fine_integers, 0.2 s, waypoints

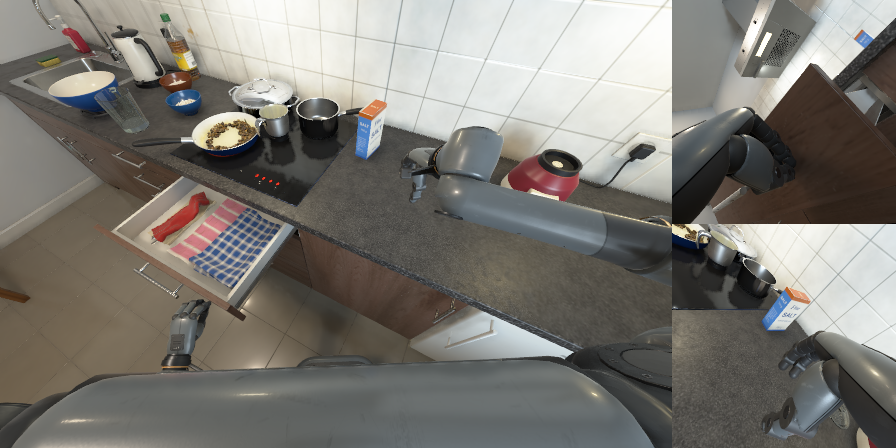R 519 -200 1081, 8 0 -100, 100 0 8, 60, tips 17 8 124, 27 85 125, 6 85 125, -16 86 121. L 327 390 777, 82 -1 -57, -57 0 -82, 0, tips 16 -39 123, 24 -50 124, 6 -50 125, -13 -51 121. Base. Head -2 55. Camera 121 -2 1491, 57 -2 -82, -3 -100 0
51943,-20023,108078,21851,21749,886,6009,1678,838,12370,2704,8505,12474,560,8488,12470,-1606,8566,12103,32718,39015,77674,-16370,16410,-8672,0,1588,-3911,12333,2373,-4975,12387,560,-5044,12463,-1294,-5132,12135,0,0,0,-334,9612

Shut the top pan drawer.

52027,-20084,108020,21862,21756,882,5997,1695,792,12367,2712,8484,12474,560,8468,12467,-1653,8580,12105,34684,37849,77766,-16352,16421,-8666,0,1670,-4254,12197,2370,-5049,12385,560,-5028,12457,-1339,-5122,12138,-2,0,4,-327,9611
